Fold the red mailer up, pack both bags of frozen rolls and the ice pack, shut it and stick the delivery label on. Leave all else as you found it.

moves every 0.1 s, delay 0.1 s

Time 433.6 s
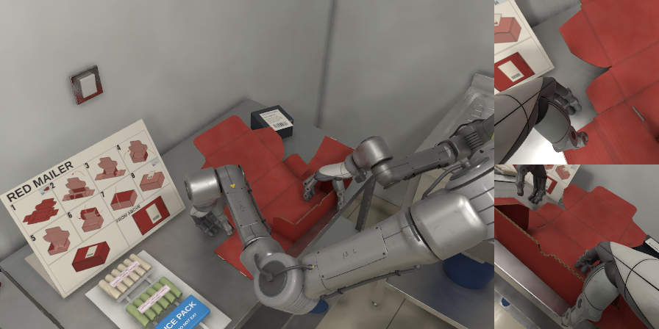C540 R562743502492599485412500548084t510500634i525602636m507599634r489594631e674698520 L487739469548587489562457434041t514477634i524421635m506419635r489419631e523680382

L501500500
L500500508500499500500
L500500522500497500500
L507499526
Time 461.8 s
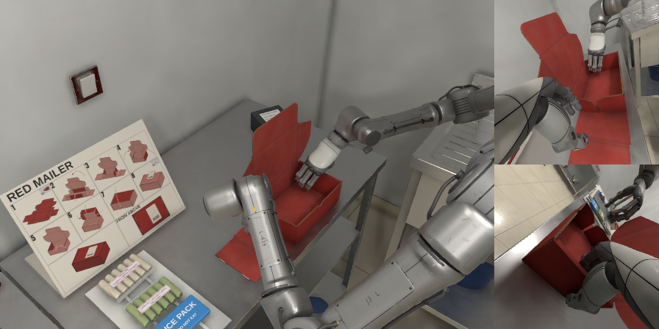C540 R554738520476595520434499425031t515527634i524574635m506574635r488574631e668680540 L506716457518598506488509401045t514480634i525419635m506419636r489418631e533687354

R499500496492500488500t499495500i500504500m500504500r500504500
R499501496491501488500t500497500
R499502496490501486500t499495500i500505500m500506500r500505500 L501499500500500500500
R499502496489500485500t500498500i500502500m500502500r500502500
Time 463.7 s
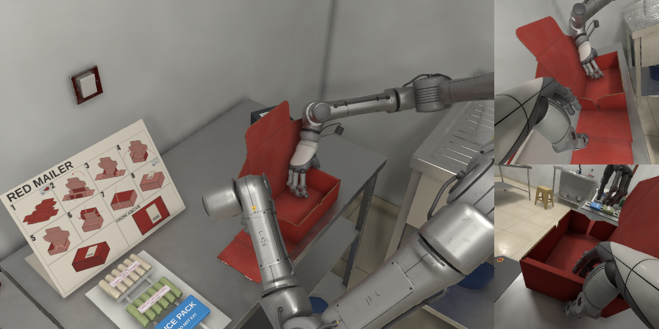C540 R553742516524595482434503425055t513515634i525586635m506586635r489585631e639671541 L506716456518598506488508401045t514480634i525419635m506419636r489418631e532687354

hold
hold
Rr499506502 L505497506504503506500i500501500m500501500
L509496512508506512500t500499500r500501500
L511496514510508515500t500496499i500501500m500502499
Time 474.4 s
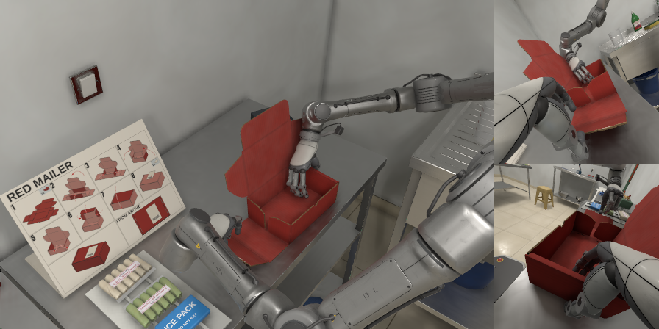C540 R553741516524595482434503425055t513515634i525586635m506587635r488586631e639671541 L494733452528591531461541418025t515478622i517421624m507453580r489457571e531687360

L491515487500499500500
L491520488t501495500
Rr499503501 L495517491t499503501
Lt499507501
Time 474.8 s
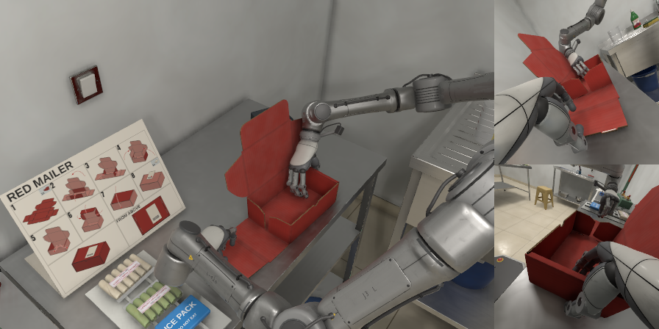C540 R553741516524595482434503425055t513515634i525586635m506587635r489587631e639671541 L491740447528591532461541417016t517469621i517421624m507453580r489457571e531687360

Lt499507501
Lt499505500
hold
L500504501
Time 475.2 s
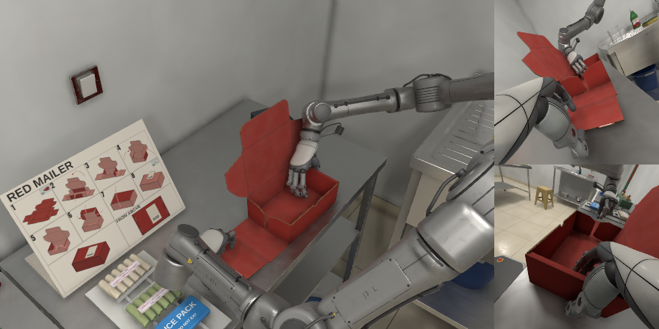C540 R553741516524595482434503425055t513515634i525586635m506587635r489587631e639671541 L491741447528591532461541417024t515477622i517421624m507453580r489457571e531687361

L501510502
Rr499503501 L503510503
L505505505
L507500506
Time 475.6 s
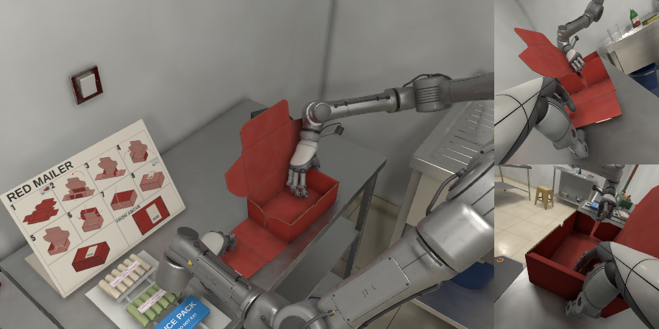C540 R553741516524595482434503425055t513515634i525586635m506587635r489587631e639671541 L491744448528591531461541417024t515477622i517421624m507453580r489457571e531688362

L508500507
L506496506t500500501
L504488504
L504482504
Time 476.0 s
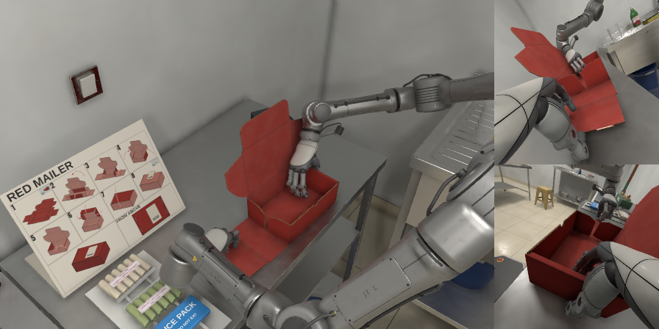C540 R553741516524595482434503425055t513515634i525586635m506587635r489587631e639671541 L493743450528591531461540417027t515480622i517421624m507453580r489457571e532689363

Rr499503502 L506480505t501496500
L507481506
L508483508t501495499
L507487507t501494499
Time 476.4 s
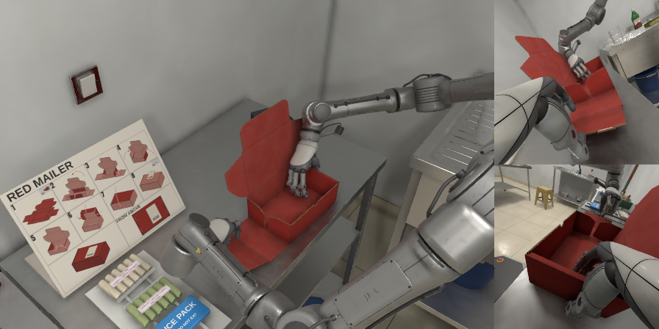C540 R553741516524595482434503425055t513515634i525586635m506587635r489587631e639671541 L495735452527591531461540417028t514481623i517421624m507453580r489457571e532688360

Lt501493499
Rr499504501 Lt501493500
L503500502t501493500
Lt501493500
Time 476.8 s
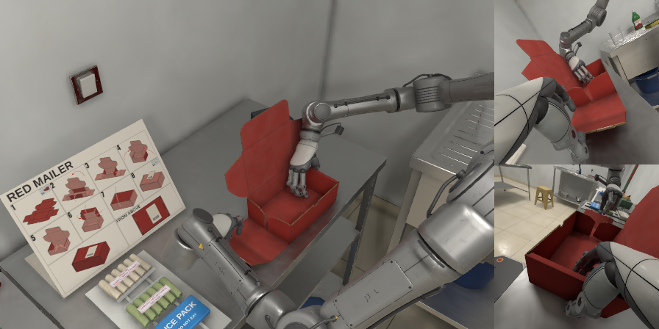C540 R553741516524595482434503425055t513515634i525586635m506587635r489586631e639671541 L495733453528591531461540417026t515479622i517421624m507453580r489457571e532688359

L503499502t501493499
L505491504501500499500t501493499e497497499
L508481507502500498500t501493500
Rr499505501 L510477509503500498500t501494500
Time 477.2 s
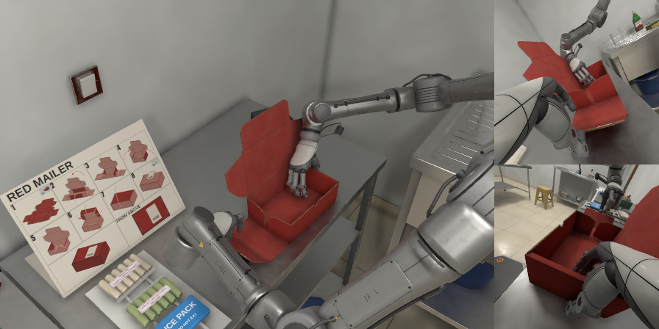C540 R553741516524595482434503425055t513515634i525586635m506587635r489587631e639671541 L496730453528591532461541417023t515477622i517421624m507453580r489457571e532687359

L512477511503500498500
L513478512502500498500
L513479514502500498500t500498500
L514480515502500498500t500499500
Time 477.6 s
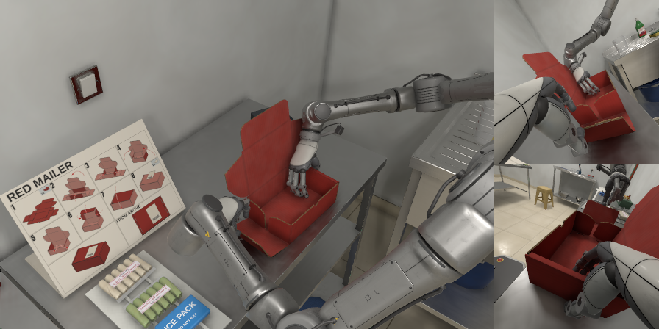C540 R553741516524595482434503425055t513515634i525586635m506587635r489587631e639671541 L501720458530589535462545419020t516473622i517421624m507453580r489457571e532687358

L515481516502500498500t500501500
L518482519502500498500
L522483523502500498500t500501500
L524485526502500498500t500501500
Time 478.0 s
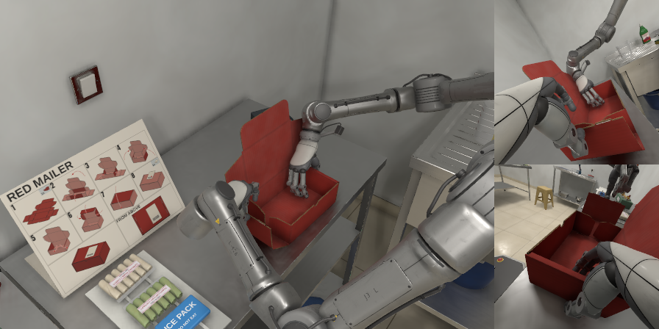C540 R553741516524595482434503425055t513515634i525586635m506587635r489587631e639671541 L506713464532587537463547420022t516475622i517421624m507453580r489457571e532688360

L525487528502500499500
Rr498505501 L526490529503500498500t500501500
L526492528504500497500
L526496528504500497500
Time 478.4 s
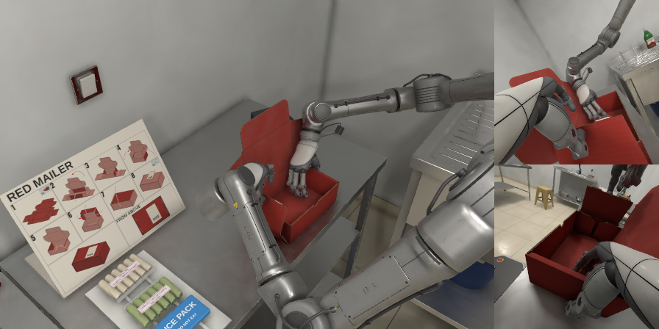C540 R553741516524595482434503425055t513515634i525586635m506587635r489587631e639671541 L518707478535585540465551422023t515476622i517421624m507453580r489457571e534690366

Rr499504501 L523499525504500497500
L502497502506499495500
L478495474508499494500t500501500
L464498458508500493500
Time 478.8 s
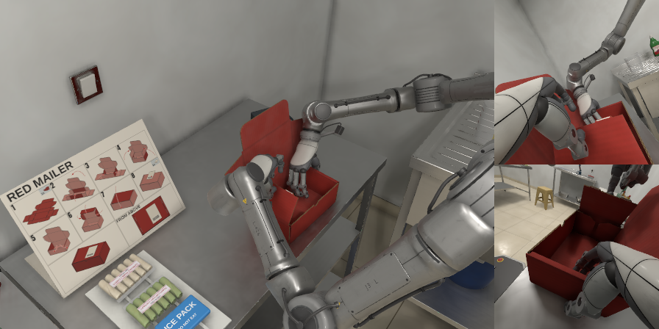C540 R553741516524595482435502424055t513515634i525586635m506587635r489588631e639671541 L524706485539581544468557425024t515477622i517421624m507453580r489457571e537693370

L462505455508500492500
L463511458506500494500
L464514460
L465506460
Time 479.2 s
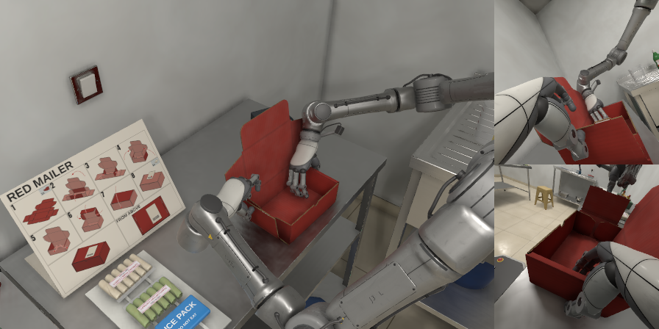C540 R553741516524595482434503425055t513515634i525586635m506587635r488588631e639671541 L507708465546571553474568432025t515478622i517421624m507453580r489457571e536692362

Rr499503502 L466496461
L478494474
L492497490
hold
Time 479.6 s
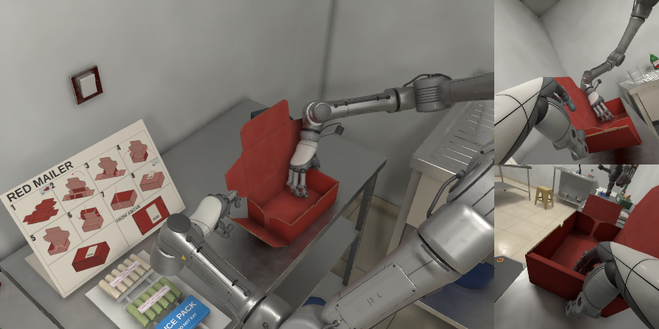C540 R553741516524595482434503425055t513515634i525586635m506587635r489587631e639671541 L496708452547570553475569432025t515478622i517421624m507453580r489457571e532687358

hold
hold
Rr499504501 Lt500501503i500497504m500500504
Lt498509509i501486510m499498519r500501512
Lt495521512i502475511m498477543r499492538
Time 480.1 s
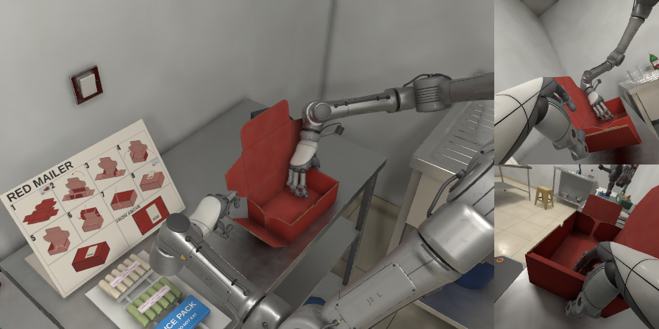C540 R553741516524595482434503425055t513515634i525586635m506587635r489587632e639671541 L496708452547571553474568432026t515478623i517420625m507453581r489457571e531687358

Lt495528507i504473505m500451547r498455556
Li506484500m500441530r499440543
Li506497500m502459509r501449517
Lt499504499i504498500m501481500r501471501
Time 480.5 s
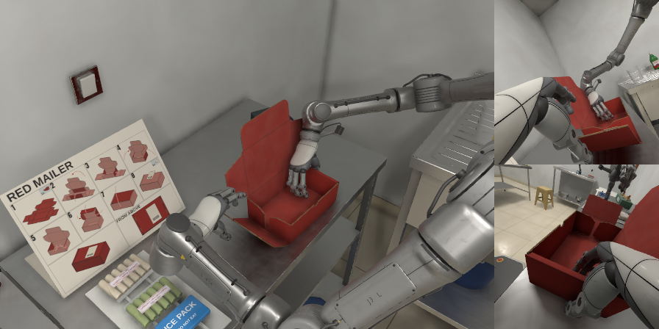C540 R553741516524595482434503425055t513515634i525586635m506587635r489587631e639671541 L496708452547571553474568432092t509506634i521389635m505406635r487417631e531687358

Lr501486499
L500500500t500499500i500501500m500501500r500496499
L497504496502502502500
L494510493504504505500t500498500r500500499
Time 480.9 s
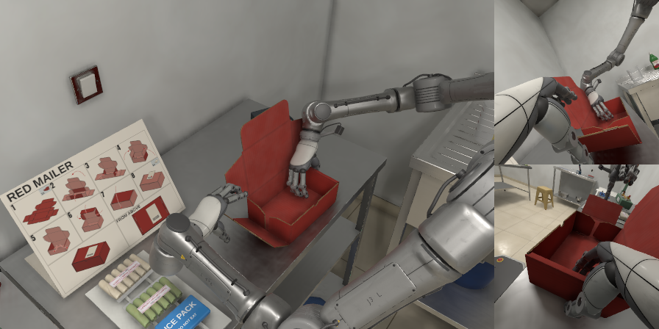C540 R553741516524595482434503425055t513515634i525586635m506587635r489587631e639671541 L495708452547571553474568432104t509510633i525388635m506388635r489388632e531687358

L492513491504505506500t500497500i500503500m500503500r500503500
L492513491504505506500t500495501i500503501m500502500r500505500
L492512491504504506500t500499500i500501500r500502500
L492513491504504506500t501497500i500503500m500503500r500503500
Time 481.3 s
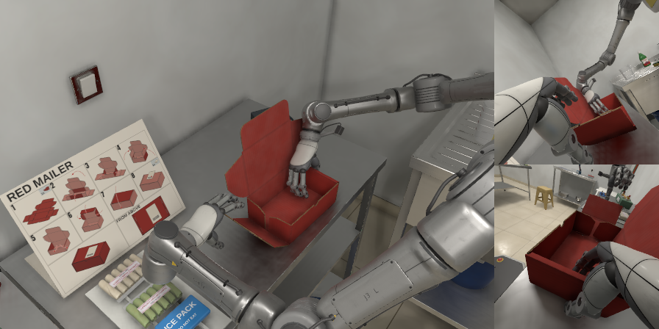C540 R553741516524595482434503425055t513515634i525586635m506587635r489587631e639671541 L492713449545571554465570438097t509505634i524392636m506392635r489392631e529686361

L492513491504505506500t501496500i500504500m500505500r500504500
L493513492503505506500i500504500m500505500r500505500
L494514493502504505500t501496500i500504500m500505500r500505500
L496515495501503504500t501496500i500503500m500505500r500504500
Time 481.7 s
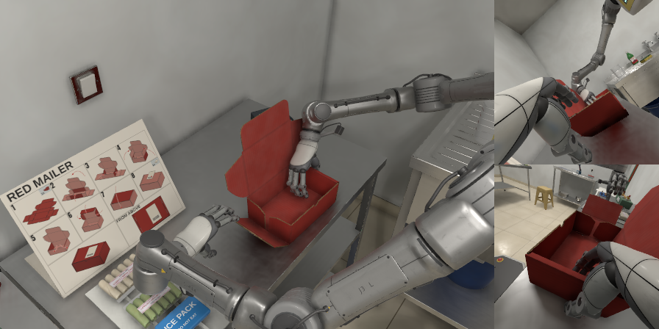C540 R553741516524595482434503425055t513515634i525586635m506587635r489587631e639671541 L488719445542571556455570445088t510501634i524397636m506396635r489397631e526683365

Rr499504500 L498517497500502504500t501496500i500504500m500505500r500504500
L501517500t501496500m500505500r500504500
L509511510502500502500i500504500m500503500
L518503520505500503500t500497500i500501500m500501500r500500501
